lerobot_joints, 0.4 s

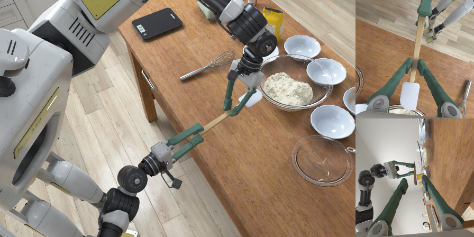R joints 78 13 -96 110 27 -34 -46, 501 213 182, 54 84 -5, -3 -4 -100, 42. L joints -30 147 34 83 -49 57 18, 581 331 186, -23 -36 -91, -84 55 0, 15. Torso joints 479. Camera 716 -377 1087, -26 55 -79, 95 31 -9
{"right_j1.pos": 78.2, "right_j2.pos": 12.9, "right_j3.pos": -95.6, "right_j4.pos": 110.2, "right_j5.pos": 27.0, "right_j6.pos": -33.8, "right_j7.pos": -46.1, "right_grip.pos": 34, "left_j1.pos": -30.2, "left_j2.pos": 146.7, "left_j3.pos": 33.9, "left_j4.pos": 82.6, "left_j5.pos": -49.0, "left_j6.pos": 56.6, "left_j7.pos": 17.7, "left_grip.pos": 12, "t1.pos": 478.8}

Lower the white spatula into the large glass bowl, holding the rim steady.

{"right_j1.pos": 78.6, "right_j2.pos": 10.9, "right_j3.pos": -95.3, "right_j4.pos": 107.5, "right_j5.pos": 26.3, "right_j6.pos": -33.7, "right_j7.pos": -45.0, "right_grip.pos": 34, "left_j1.pos": -30.2, "left_j2.pos": 146.6, "left_j3.pos": 33.9, "left_j4.pos": 82.6, "left_j5.pos": -49.0, "left_j6.pos": 56.6, "left_j7.pos": 17.7, "left_grip.pos": 0, "t1.pos": 478.9}
